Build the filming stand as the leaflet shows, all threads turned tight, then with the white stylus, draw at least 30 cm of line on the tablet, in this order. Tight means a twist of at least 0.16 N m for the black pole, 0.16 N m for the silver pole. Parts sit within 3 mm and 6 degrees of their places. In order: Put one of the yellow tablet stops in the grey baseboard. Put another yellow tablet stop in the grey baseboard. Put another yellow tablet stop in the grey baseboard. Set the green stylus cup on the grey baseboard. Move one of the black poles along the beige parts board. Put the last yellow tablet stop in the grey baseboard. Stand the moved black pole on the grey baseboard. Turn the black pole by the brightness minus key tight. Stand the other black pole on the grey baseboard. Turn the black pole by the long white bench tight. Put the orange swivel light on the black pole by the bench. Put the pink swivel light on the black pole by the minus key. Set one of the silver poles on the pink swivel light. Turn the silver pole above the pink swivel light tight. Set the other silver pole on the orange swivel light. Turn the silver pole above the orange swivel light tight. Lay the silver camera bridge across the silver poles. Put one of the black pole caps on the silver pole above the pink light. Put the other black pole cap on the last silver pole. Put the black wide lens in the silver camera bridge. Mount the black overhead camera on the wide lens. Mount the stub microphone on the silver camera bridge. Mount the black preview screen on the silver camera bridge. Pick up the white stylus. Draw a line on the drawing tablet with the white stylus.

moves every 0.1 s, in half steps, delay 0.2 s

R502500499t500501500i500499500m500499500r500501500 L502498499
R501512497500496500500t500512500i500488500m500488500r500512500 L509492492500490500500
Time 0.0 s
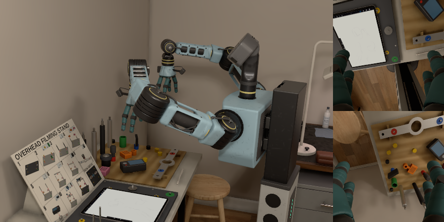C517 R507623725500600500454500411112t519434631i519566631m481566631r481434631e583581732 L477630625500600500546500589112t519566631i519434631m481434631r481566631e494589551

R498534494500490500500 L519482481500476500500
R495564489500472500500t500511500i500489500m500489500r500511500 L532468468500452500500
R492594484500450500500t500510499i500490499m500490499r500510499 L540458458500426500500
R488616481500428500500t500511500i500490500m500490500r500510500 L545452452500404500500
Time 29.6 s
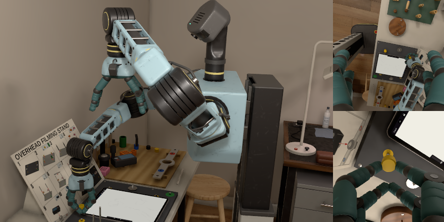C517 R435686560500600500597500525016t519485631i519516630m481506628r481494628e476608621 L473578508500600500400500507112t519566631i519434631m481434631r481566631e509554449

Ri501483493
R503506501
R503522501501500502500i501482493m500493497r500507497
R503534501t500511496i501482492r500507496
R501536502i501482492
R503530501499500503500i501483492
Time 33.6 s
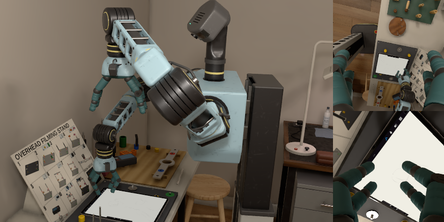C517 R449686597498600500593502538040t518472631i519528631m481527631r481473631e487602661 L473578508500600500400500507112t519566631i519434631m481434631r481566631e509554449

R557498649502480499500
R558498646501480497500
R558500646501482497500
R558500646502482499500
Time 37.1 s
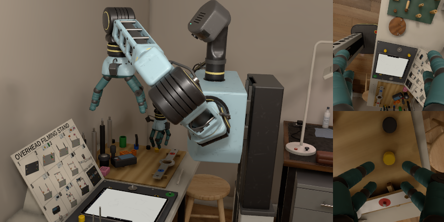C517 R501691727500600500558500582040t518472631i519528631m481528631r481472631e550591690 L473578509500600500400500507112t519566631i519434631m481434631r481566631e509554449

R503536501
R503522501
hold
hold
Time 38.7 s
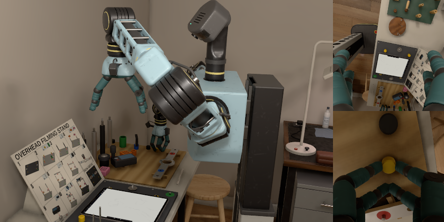C517 R501699728500600500558500581014t519486629i519516630m481505626r481496626e544593690 L473578509500600500400500507112t519566631i519434631m481434631r481566631e509554449

R500472481500498500500i500449449m500461461r500538461
R497462450500492500500t499536474i500448448m500461460r500538460
R491458415500486500500
R487460380500476500500
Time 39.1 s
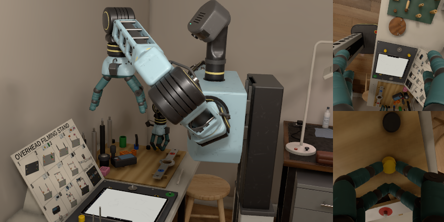C517 R501696726500600500558500582013t519487629i519516631m481505626r481496626e546592690 L473578509500600500400500507112t519566631i519434631m481434631r481566631e509554449

R485466360500468500500t501535475i500449449m500462461r500538461
R483472350500462500500
R482476345497458499500e515494498
R481480344497456499500e501500502
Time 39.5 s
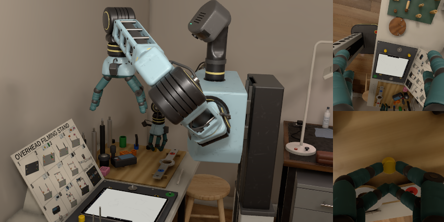C517 R498690706500600501545499589013t518487629i519516631m481505626r481496626e556589689 L473578509500600500400500507112t519566631i519434631m481434631r481566631e509554449

R483484343497456499500e487504501
R483484343498454501500e470508505
R484486342497454499500e453512508
R484486342497454499500i500449448
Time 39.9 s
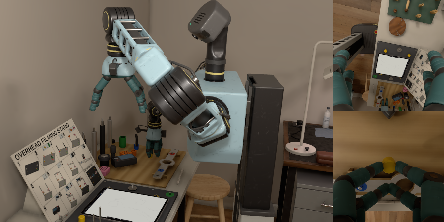C517 R494686679500600501521499598013t519487629i519516631m481505626r481496626e557588688 L473577509500600500400500507112t519566631i519434631m481434631r481566631e509554449

R484488344497456499500
R484490344497456499500
R484490344497456499500
R484490344498454501500e366532479
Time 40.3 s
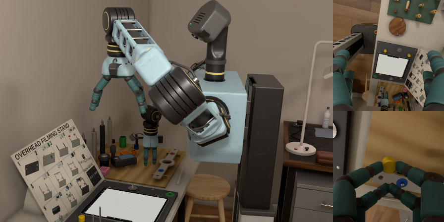C517 R490684652500600501493499600013t519487629i519516630m481505626r481496626e547591690 L473578509500600500400500507112t519566631i519434631m481434631r481566631e509554449

R484490344498454501500
R484490344500454500500
R484490344499456498500
R484492344497456499500
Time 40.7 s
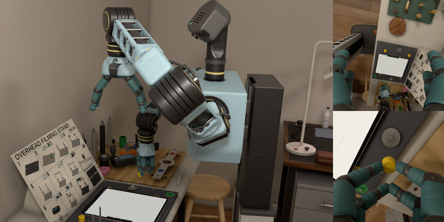C517 R486683625500600501466499594013t519487629i519516630m481505626r481496626e524596687 L473578509500600500400500507112t519566631i519434631m481434631r481566631e509554449

R484492344497456499500e368528390
R484492344498456501500
R482492345498456501500
R483492347498458501500t499535476i501449447
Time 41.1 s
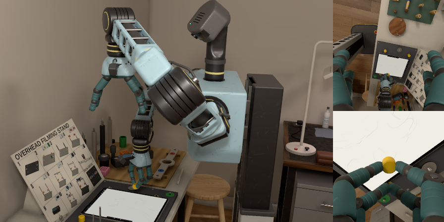C517 R483681598501600501442500582013t519487629i519516630m481505626r481496626e498603672 L473578508500600500400500507112t519566631i519434631m481434631r481566631e509554449

R485492353498464501500
R488494373497472499500
R489496400497482499500
R493498438
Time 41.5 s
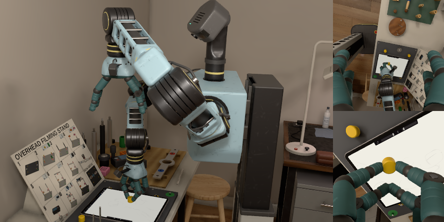C517 R479680571500600501424499565013t518486629i519516630m481505626r481496626e481607648 L473578508500600500400500507112t519566631i519434631m481434631r481566631e509554449

R496498472
hold
hold
R501500502498500501500
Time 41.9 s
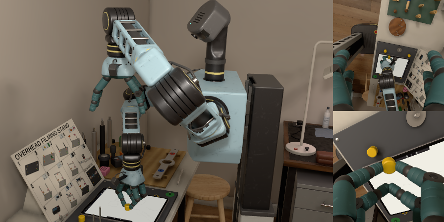C517 R478680561501600501421500561013t517486629i519516630m481505626r481496626e478608635 L473578508500600500400500507112t519566631i519434631m481434631r481566631e509554449

hold
B499497502
B497489507
B493479514
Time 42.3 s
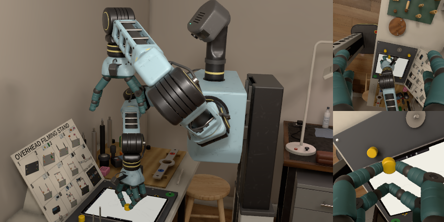C517 R478680560500600500421500561013t517486629i519516630m481505626r481496626e478608635 L473578508500600500400500507112t519566631i519434631m481434631r481566631e509554449

B490468521
B487458528
Rt501535477 B486450534
B484444538
